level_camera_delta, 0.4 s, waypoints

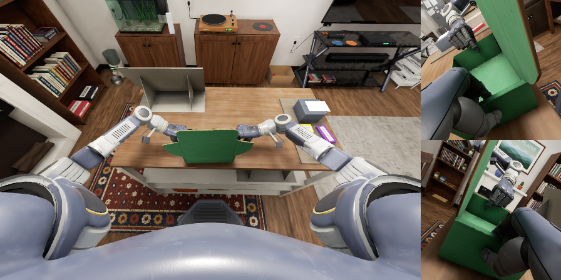R 112 603 335, -51 84 -15, -86 -51 7, 0, tips 16 39 122, 16 61 125, 6 45 62, -11 43 56, -22 42 51. L -122 611 331, 22 96 -16, -98 22 -3, 0, tips 17 -36 123, 17 -55 124, 6 -45 62, -10 -43 56, -22 -42 51. Base. Head 0 60. Camera 1483, 0 86 51, 100 0 0

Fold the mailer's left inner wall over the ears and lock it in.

R499503501500498487500t502511496i502484493m500500500r500500500l500500500 L500507499498500501500t504478491i503522489m500501502r500501501l500500500 B500500500 E501500
